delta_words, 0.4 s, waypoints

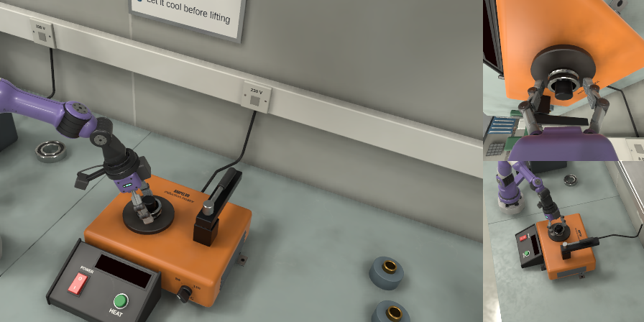R -122 647 631, 37 93 7, -18 0 98, 65. Camera 777, 8 62 78, 99 -12 0

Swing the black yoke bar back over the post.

R up 50
